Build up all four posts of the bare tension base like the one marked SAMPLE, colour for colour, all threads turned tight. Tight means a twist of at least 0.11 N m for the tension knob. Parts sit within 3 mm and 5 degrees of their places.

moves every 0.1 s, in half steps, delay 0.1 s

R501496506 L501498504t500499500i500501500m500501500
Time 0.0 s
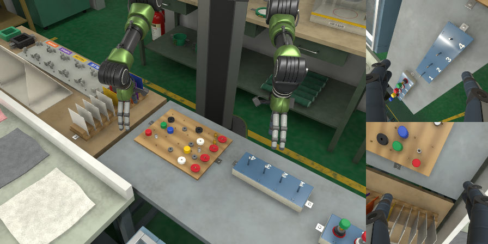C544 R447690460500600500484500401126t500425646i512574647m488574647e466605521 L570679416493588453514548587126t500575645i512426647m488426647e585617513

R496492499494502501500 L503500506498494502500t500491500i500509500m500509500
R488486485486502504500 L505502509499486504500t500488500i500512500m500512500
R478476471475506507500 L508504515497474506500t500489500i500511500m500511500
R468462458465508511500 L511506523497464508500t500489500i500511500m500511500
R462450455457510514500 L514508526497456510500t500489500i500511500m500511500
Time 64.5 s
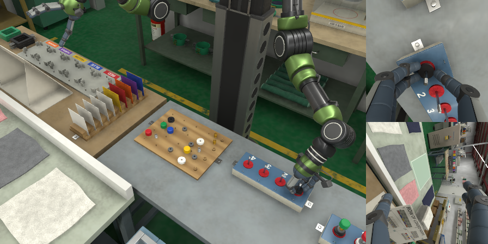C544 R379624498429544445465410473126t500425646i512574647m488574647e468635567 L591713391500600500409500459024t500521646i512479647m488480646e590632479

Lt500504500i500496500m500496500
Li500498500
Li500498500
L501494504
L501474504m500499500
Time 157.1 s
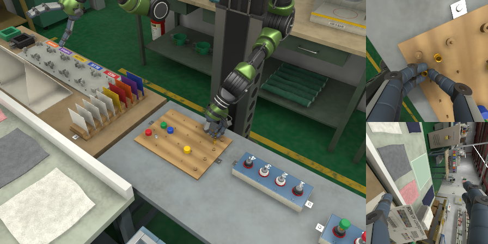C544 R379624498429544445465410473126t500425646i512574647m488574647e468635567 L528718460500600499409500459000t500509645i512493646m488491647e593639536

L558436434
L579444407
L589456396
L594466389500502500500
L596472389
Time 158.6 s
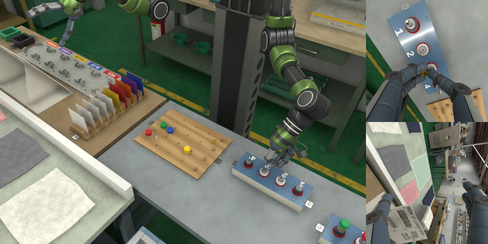C544 R379624498429544445465410473126t500425646i512574647m488574647e468635567 L575698404499600500409499460000t500509645i512493646m488491647e584638496

L518504482
L509504491
hold
hold
hold
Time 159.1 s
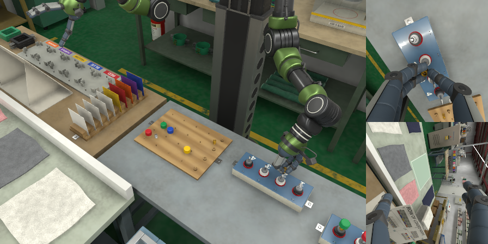C544 R379624498429544445465410473126t500425646i512574647m488574647e468635567 L578699400500600500409499460000t500509645i512493646m488491647e585637493

hold
hold
hold
hold
L499498504
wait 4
L502504502
L502512502
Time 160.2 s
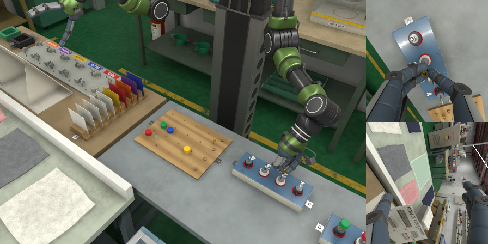C544 R379624498429544445465410473126t500425646i512574647m488574647e468635567 L578699400500600500409499460000t500509645i512493646m488491647e585638493

L502518502
L502522502
L501530504
L501538504
L500534502
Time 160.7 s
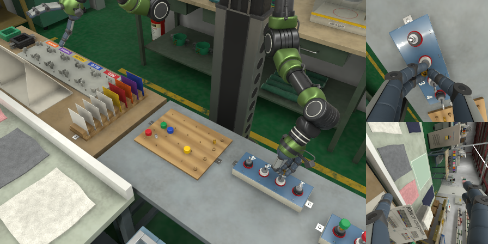C544 R379624498429544445465410473126t500425646i512574647m488574647e468635567 L578704400500600500409499459000t500509645i512493646m488491647e585637493

L500526502
L500514502
hold
hold
hold
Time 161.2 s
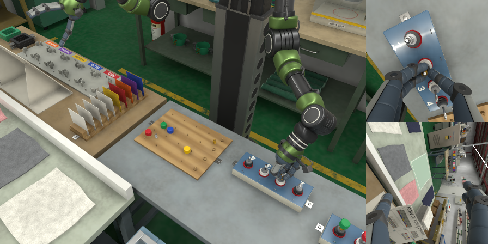C544 R379624498429544445465410473126t500425646i512574647m488574647e468635567 L578708400500600500409500460000t500509645i512493646m488491647e585637492

hold
Lt500499499i500500499m500501499
Lt500505500i500494500m500496499
Lt500509500i500491500m500493499
Lt500509500i500491500m500493499
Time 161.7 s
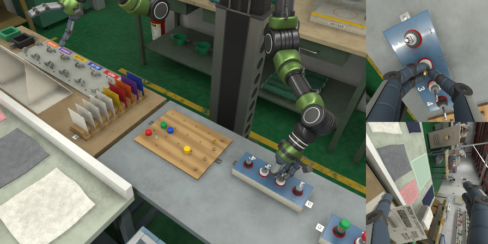C544 R379624498429544445465410473126t500425646i512574647m488574647e468635567 L578708400500600500409499460008t500513645i512488646m488488646e585637492

Lt500505500i500493500m500494500
Li500497500m500497500
hold
L500494502i500501500
L500474502m500501500
L499450504
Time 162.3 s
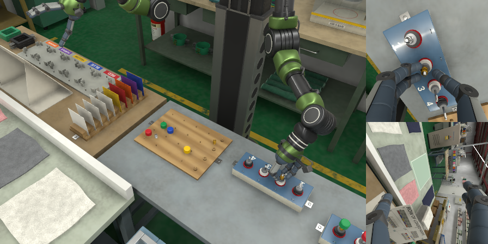C544 R379624498429544445465410473126t500425646i512574647m488574647e468635567 L578708400500600500409499460018t500518645i512483646m488482646e585637493

L479428513502502500500
L455420528
L425440544500504500500
L401468557500504500500
L386494567500504500500
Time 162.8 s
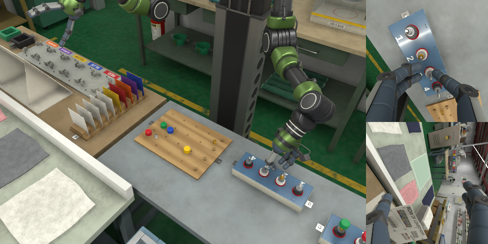C544 R379624498429544445465410473126t500425646i512574647m488574647e468635567 L571696404500600500408500461018t500518645i512483646m488483646e582639499

L378506570500504500500
L378512570500506500500
L378514568500506502500
L380516568500506502500
L378516570500506502500
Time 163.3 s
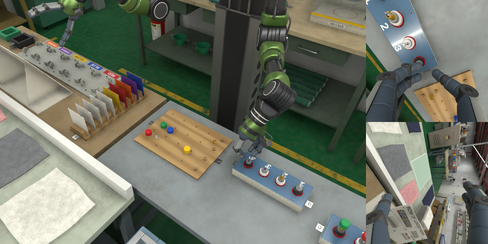C544 R379624498429544445465410473126t500425646i512574647m488574647e468635567 L546697418500600500407500464018t500518645i512483646m488483646e579641510

L378516570
L378516570500506502500
L378516570
L378516570500506502500
L378516570
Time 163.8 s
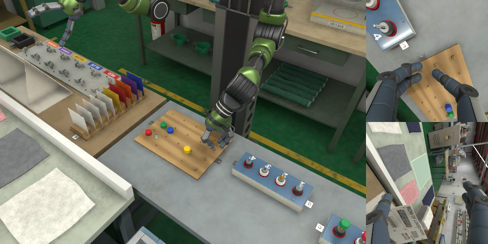C544 R379624498429544445465410473126t500425646i512574647m488574647e468635567 L521701431500600500405500467018t500518645i512483646m488483646e578641513

L380514568500506502500
L378514568500506502500
L378514568500506502500
L378516570500506502500
L380516570
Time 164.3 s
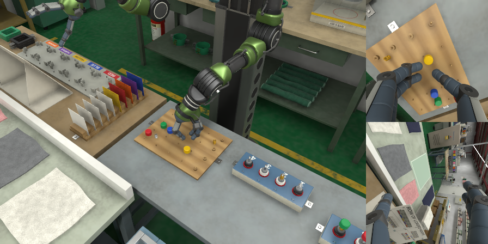C544 R379624498429544445465410473126t500425646i512574647m488574647e468635567 L496704445501600500404501471018t500518645i512483646m488483646e572640511

L388516567500504502500
L397516560500504502500
L414518552
L429518542
L450516531
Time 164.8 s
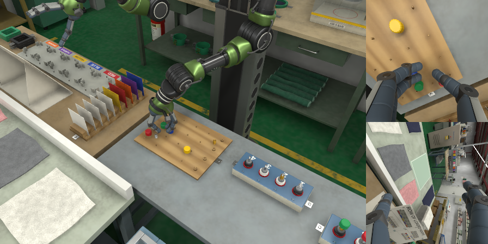C544 R379625498429544445465410473126t500425646i512574647m488574647e468635567 L474708457500600500403500474018t500518645i512483646m488483646e562639508

L466514521
L483510512
L493508507
hold
hold
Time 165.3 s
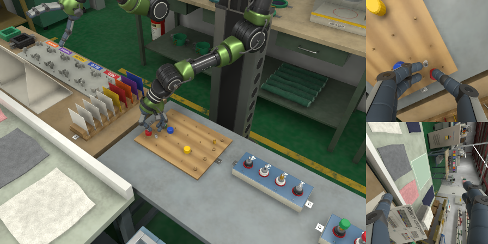C544 R379624498429544445465410473126t500425646i512574647m488574647e468635567 L468711460500600500403500474018t500518645i512483646m488483646e559638507

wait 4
L504498499
hold
L504500497
hold
hold
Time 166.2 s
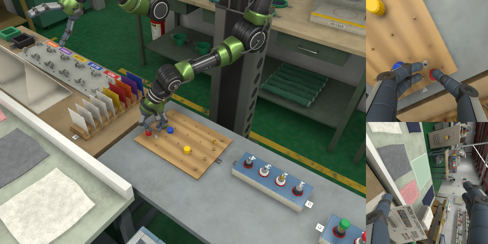C544 R379624498429544445465410473126t500425646i512574647m488574647e468635567 L468711460500600500403500474018t500518645i512483646m488483646e559638507

hold
L502522502t500498500i500502500m500502500
L502544502t500497499m500501500
L502552502t500499500
L502544500t500498500m500501500
L502526500t500500501m500501501
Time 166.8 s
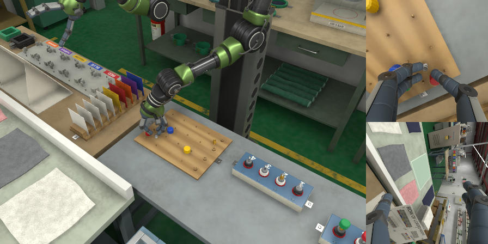C544 R379624498429544445465410473126t500425646i512574647m488574647e468635567 L468717460500600500403500474014t500516645i512485646m488484646e557637506

Lt500498500i500502500m500501500
Lt500501500i500500501
hold
Li500499500
hold
Lt500495500i500506499m500504500
Li500505500
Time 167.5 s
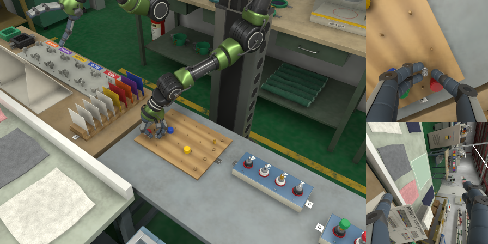C544 R379624498429544445465410473126t500425646i512574647m488574647e468635567 L468720460500600500403500474014t500516645i512485647m488486646e557637506

hold
Lt500495500i500504500m500504500
Lt500495500i500505500m500504500
Lt500501500i500505500m500501500
Lt500498499i500501499
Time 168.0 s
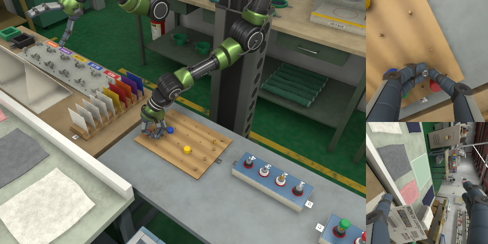C544 R379624498429544445465410473126t500425646i512574647m488574647e468635567 L468719460500600500403500474002t500510646i512491647m488490647e557637506

Lt500495498i500501499m500503499
L514496496t500494498
L532490486m500504498
L561482470i500502499m500505498
L587476456500498500500
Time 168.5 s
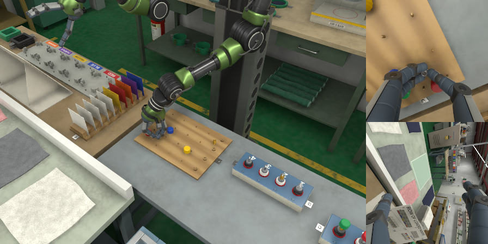C544 R379625498429544445465410473126t500425646i512574647m488574647e468635567 L470719459500600500403500474000t500509645i512492646m488490647e560638506

L608472446
L619470442500496500500
L621470440500494500500
L621470440500494498500
L621472440500494498500
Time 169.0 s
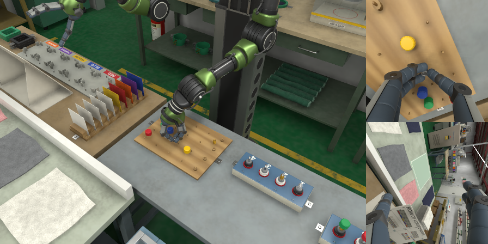C544 R379624498429544445465410473126t500425646i512574647m488574647e468635567 L492713448499600500404499471000t500509645i512493646m488490646e572640511

L621472440500494498500
L621472440498494498500
L621470440498494500500
L621470438500492500500
L621470440
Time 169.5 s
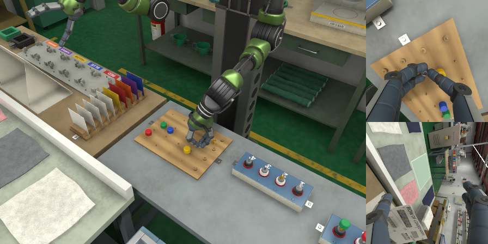C544 R379624498429544445465410473126t500425646i512574647m488574647e468635567 L516708435499600500405499467000t500509645i512493646m488490646e579641514

L621472440500494498500
L621470440500494498500
L621472438500492498500
L621470438
L617472440500494498500
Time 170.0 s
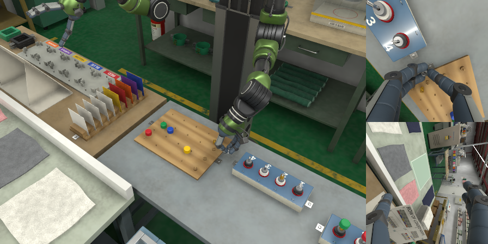C544 R379624498429544445465410473126t500425646i512574647m488574647e468635567 L541702423499600500407499463000t500509645i512493646m488490646e580641512

L612476445500494498500
L599482453
L584488461
L565494469
L546500478
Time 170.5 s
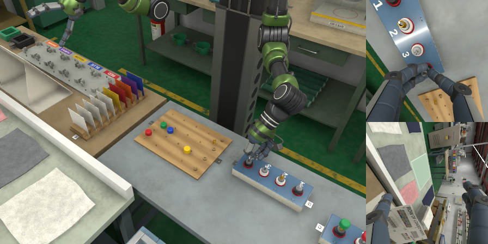C544 R379624498429544445465410473126t500425646i512574647m488574647e468635567 L560698413500600500408500460000t500509645i512493646m488490646e581640506

L530502486
L517504494
hold
L504502499
hold
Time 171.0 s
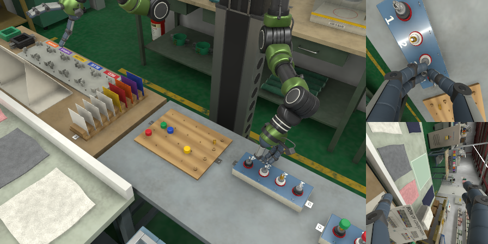C544 R379624498429544445465410473126t500425646i512574647m488574647e468635567 L566699410500600501408500460000t500509645i512493646m488490646e582640503

hold
hold
L500498502
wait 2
L499498504
hold
Lt500497499i500501500m500506498
hold
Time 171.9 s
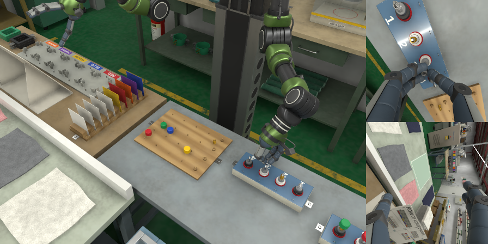C544 R379624498429544445465410473126t500425646i512574647m488574647e468635567 L566699410500600500408500460000t500509645i512493646m488490646e582640503

hold
L500504502t500498499m500504498
L503510504
L503516504i500501500
L503522504t500497499i500499500
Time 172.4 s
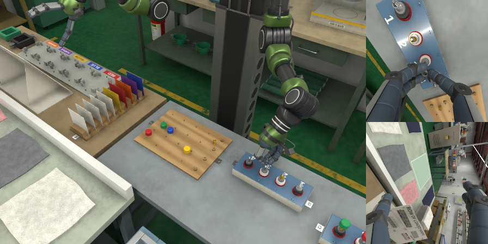C544 R379624498429544445465410473126t500425646i512574647m488574647e468635567 L566700410500600500408500460001t500509645i512493646m488490646e582640503

L500532502
L500538500
L500536502i500501500m500504499
L500526502498500500500
L500514502
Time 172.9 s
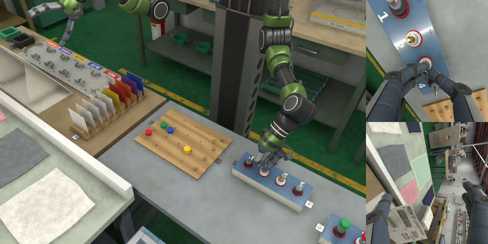C544 R379624498429544445465410473126t500425646i512574647m488574647e468635567 L566707410500600501408500460001t500509645i512492647m488490646e582640503

hold
hold
hold
Lt500498500m500503499
Lt500499500m500501500
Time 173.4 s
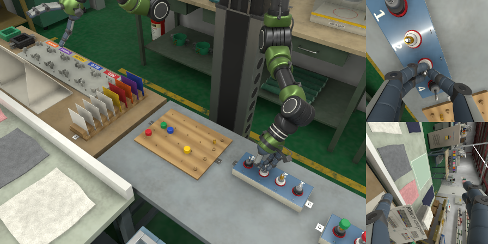C544 R379624498429544445465410473126t500425646i512574647m488574647e468635567 L566708410500600500408500460001t500509645i512492647m488490647e582640503

Lt500501500i500499500m500499500
Lt500502500i500497500m500498500
Lt500504500i500496500m500497500
Lt500505500i500495500m500496500
Lt500507500i500491500m500492500
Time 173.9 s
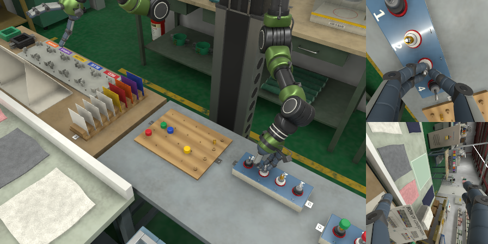C544 R379624498429544445465410473126t500425646i512574647m488574647e468635567 L566708410500600500408500460008t500513646i512489647m488487647e582640503

Li500493500m500494500
Li500496500m500498500
hold
L502494502
L502474502
L499450504
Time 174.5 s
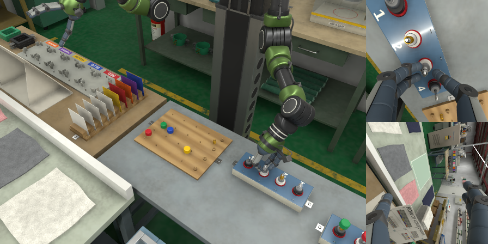C544 R379624498429544445465410473126t500425646i512574647m488574647e468635567 L566708410500600500408500460018t500518646i512483647m488483647e582640503

L483432522
L461428543
L437454571
L419486587
L408514599
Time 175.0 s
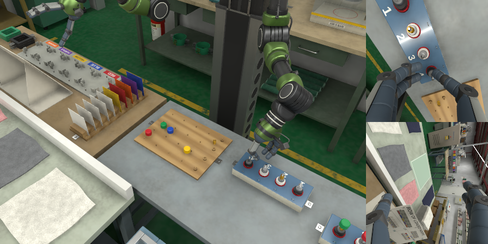C544 R379624498429544445465410473126t500425646i512574647m488574647e468635567 L559697417500600500408500460018t500518646i512483647m488483647e581641512

L406528601
L407534603500498502500
L408538601
L412536596
L421536587
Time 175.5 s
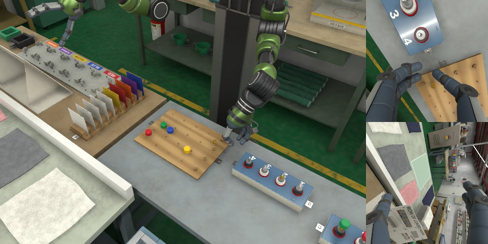C544 R379624498429544445465410473126t500425646i512574647m488574647e468635567 L540702437500600500409500459018t500518646i512483647m488483647e584641527

L433532575
L446530562
L462526545
L474522530
L486516516
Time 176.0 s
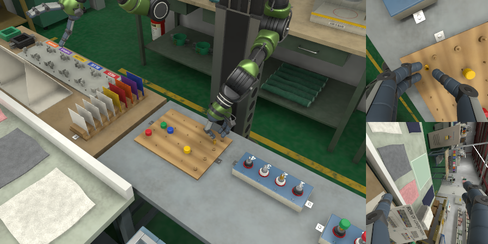C544 R379624498429544445465410473126t500425646i512574647m488574647e468635567 L528709450500600500409500459018t500518646i512483647m488483647e588640530

L493510509
hold
hold
hold
L502500500
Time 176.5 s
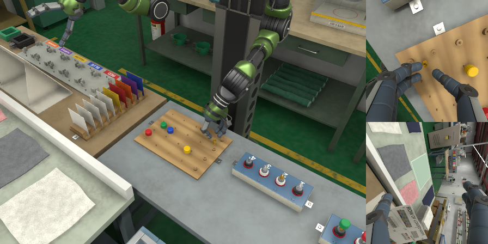C544 R379624498429544445465410473126t500425646i512574647m488574647e468635567 L526711451500600500409500459018t500518646i512483647m488483647e588640531

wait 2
L502522500t500497499i500501499m500502499
L502544502t500495498i500503499m500504499
L502552502t500498500i500501500m500501500
L502544502t500497499i500502500m500502500
L502526502i500502499m500502499
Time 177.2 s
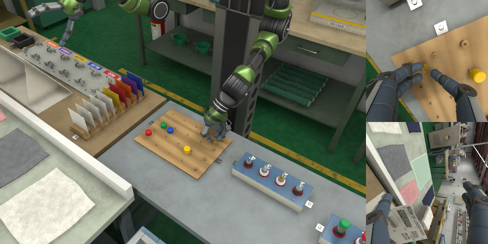C544 R379624498429544445465410473126t500425646i512574647m488574647e468635567 L526718451500600500409500459013t500515645i512485646m488485646e588641529

Lt500501500i500500501m500500501
L502504502t500502501m500499501
hold
hold
hold
hold
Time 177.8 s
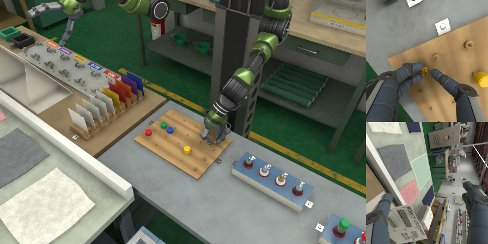C544 R379624498429544445465410473126t500425646i512574647m488574647e468635567 L526720451500600500409500459014t500516645i512484647m488485647e587641529

hold
L502500500
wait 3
Lt500495500i500506499m500506499
hold
Lt500495500i500506500m500506500
Lt500495500i500504500m500504500
Lt500499500i500505500m500505500
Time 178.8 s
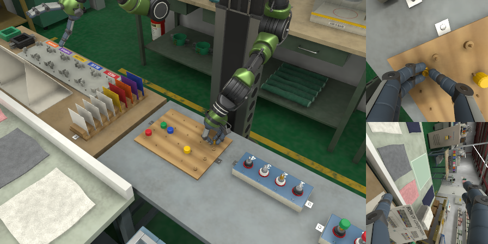C544 R379624498429544445465410473126t500425646i512574647m488574647e468635567 L526720451500600500409500459003t500510646i512490647m488491647e587641529

Lt500498499i500501499m500501499
Lt500496497i500503498m500503498
Li500502499
L507490495t500495498i500503499m500504499
L518472482t500496499
L535452461i500503499
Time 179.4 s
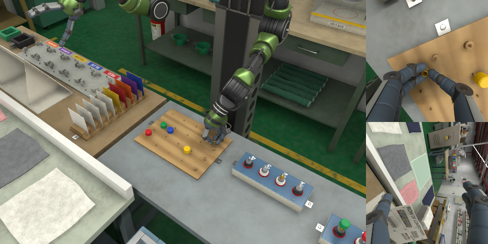C544 R379624498429544445465410473126t500425646i512574647m488574647e468635567 L527719451500600500409500459001t500509644i512491646m488491647e587641529

L556438438
L572434418
L581434407
L582438404
L581444411500502498500
